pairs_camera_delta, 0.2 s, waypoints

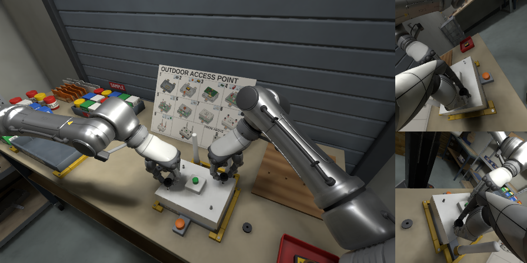R 77 127 563, 5 76 65, -98 17 -11, 9, tips 16 33 134, 17 68 135, 7 48 68, -11 47 60. L -86 141 558, 5 76 64, -98 -9 19, 10, tips 16 -32 134, 17 -68 135, 7 -48 68, -11 -47 60. Base. Camera 573, -6 -76 -64

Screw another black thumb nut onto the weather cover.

R: position x=+0 y=+5 z=+3 grip=-9 thumb thumb_x=+1 thumb_y=+13 thumb_z=-4 index index_x=+2 index_y=-13 index_z=-4 middle middle_x=+0 middle_y=+0 middle_z=+0 ring ring_x=+0 ring_y=+0 ring_z=+0 | L: position x=+0 y=+6 z=+1 rotation rx=-0.1 ry=+0.0 rz=+0.0 grip=-10 thumb thumb_x=+1 thumb_y=-13 thumb_z=-4 index index_x=+2 index_y=+12 index_z=-4 middle middle_x=+0 middle_y=+0 middle_z=+0 ring ring_x=+0 ring_y=+1 ring_z=+0 | base forward=+0 left=+0 turn_left=+0.0
